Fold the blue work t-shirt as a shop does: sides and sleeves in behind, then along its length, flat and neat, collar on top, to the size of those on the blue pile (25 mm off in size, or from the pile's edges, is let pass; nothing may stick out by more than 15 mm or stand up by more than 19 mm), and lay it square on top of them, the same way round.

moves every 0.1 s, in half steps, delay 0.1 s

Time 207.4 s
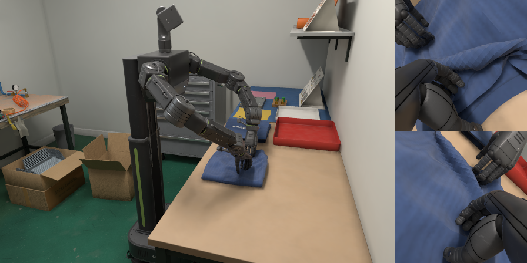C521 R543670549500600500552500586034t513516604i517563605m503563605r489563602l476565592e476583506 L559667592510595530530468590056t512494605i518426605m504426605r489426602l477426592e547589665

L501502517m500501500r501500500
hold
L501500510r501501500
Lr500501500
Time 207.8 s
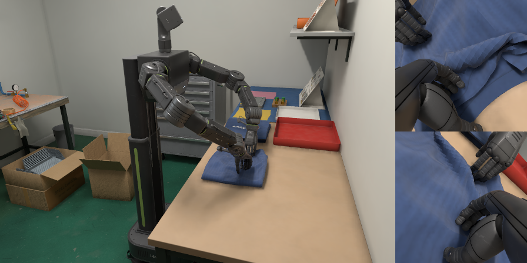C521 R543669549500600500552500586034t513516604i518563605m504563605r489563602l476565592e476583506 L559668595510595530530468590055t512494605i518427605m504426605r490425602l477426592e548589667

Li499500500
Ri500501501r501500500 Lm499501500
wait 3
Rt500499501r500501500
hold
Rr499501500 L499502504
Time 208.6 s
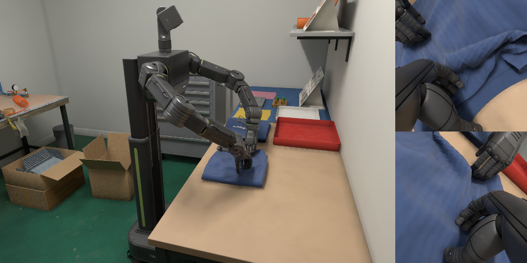C521 R543669549500600500552500586034t513516605i518563606m504562605r490563602l476565592e476583506 L559668595510595530530468590055t512494605i517427605m503426605r490426602l477426592e548589668

Ri500501500 L502502508i501500501
L501502513m500501501
Rt500499499i500501499 L502500516
L503502517i500501500
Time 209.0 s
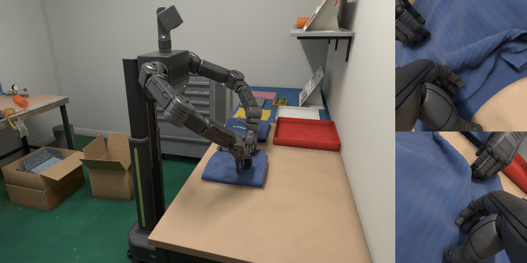C521 R543669549500600500552500586034t513516605i518563606m504563605r489564602l476565592e476583506 L560668596510595530530468590056t512494605i518426606m503426605r490426602l477426592e548589668

Rm499499500 L504502519
Rr500499500 L504502519i500501499
L504502519
L504504519m501502499
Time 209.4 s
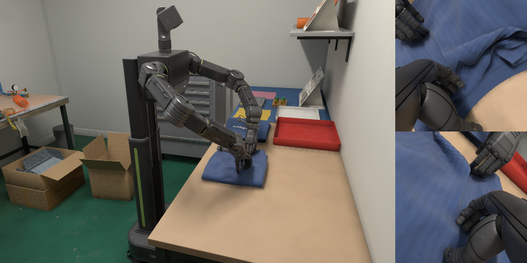C521 R543669549500600500552500586035t513516604i517563605m503563605r489563602l476565592e476583506 L560668598510595530530469590056t512494605i518426605m503425606r490426602l477426592e548588670

Ri500501501 L504504519m501504500
Rt500500501 L502504518m501504499
L501502513m500502500
Ri501501500m501500500 L500500507m500499500
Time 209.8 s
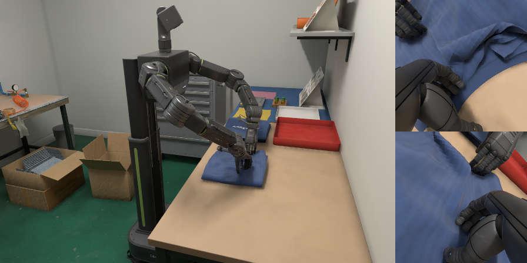C521 R543669549500600500552500586034t513516605i517563605m503562605r489563602l476565592e476583506 L561668601510595530530468590054t512494605i518427605m504428605r490426602l477426592e548588673

Lr499501500
Rt500500499 Lr499500500
Lr500499500
Lr500499500
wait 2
L498488503
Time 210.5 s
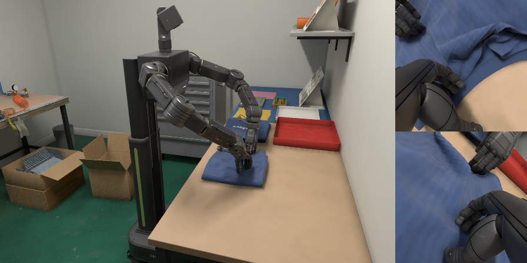C521 R543669549500600500552500586034t513516604i518563605m504562605r489563602l476565592e476583506 L561668602510595531530468590055t512494605i518427605m504427605r489426602l477426592e548588673

Rm499500500r501500500 L497476508
Ri499501501m499500501 L495466508
L493464507
Rr500501501 L486462503e507476507
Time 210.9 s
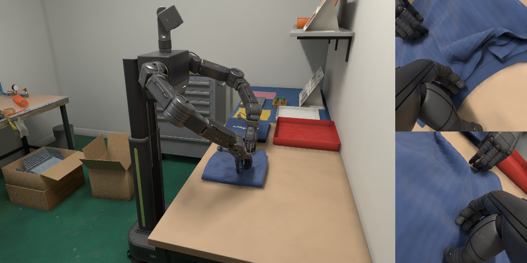C521 R543669549500600500552500586034t513516604i518563606m503563605r490563602l476565592e476583506 L561665602510595530530468590055t512494605i518427605m504427605r489426602l477426592e548587675

Ri500501500 L482462498
Rt500500501 L474458488
Rr499500500 L467458478
L460460469
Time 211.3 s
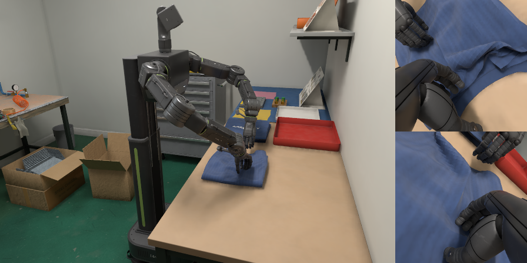C521 R543669549500600500552500586034t512516605i517562606m503563605r490563603l476565592e476583506 L558658602510595530530468590055t512494605i518427605m504427605r489426602l477426592e549583676

L457466464
Rm501500500 L455476463
Rr500501499 L456486461
Ri501501500 L453498459
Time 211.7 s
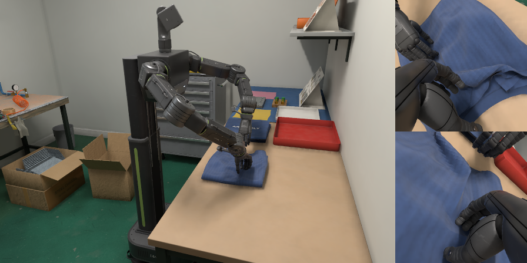C521 R543669549500600500552500586034t512516605i517562606m503562605r489563603l476565592e476583506 L551653596510595531530468590055t512494605i518427605m504427605r489426602l477426592e550581673

L451508458
Rt500500499m500501500 L449516457e495512453
L451520458e493514452
L459524464e493514457
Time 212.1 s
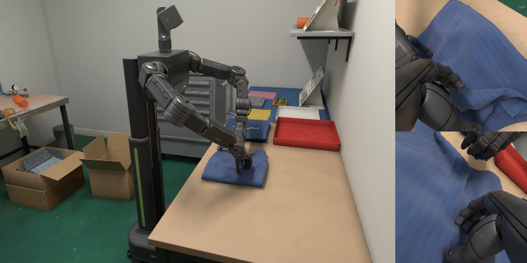C521 R543669549500600500552500586034t513516605i518563605m504563605r489564602l476565592e476583506 L543654589510595531530468590055t512494605i518427605m504427605r489426602l477426592e550582667

Rr500500501 L468526472
L476530482
Rm500500501r500499501 L482532488
L488536492
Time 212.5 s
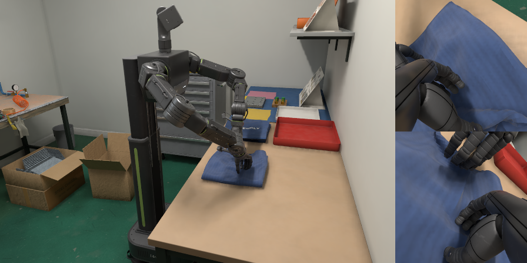C521 R543669549500600500552500586034t513516604i518563605m504563605r489564602l476565592e476583506 L538659584510595531530468590055t512494605i518427605m504427605r489426602l477426592e548585661

Ri500501500 L491538496
L497530505
Rt500499501 L501518513
Ri499501500r500500499 L504508519
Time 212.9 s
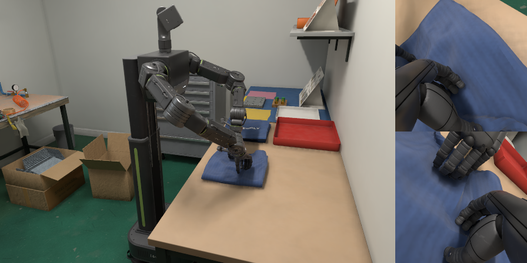C521 R543669549500600500552500586034t513516604i518563605m504563605r490563603l476565592e476583506 L537665583510595531530468590055t512494605i518427605m504427605r489426602l477426592e547588659

L505504522
Rm499500500 L507502526
L507502529
L508502532
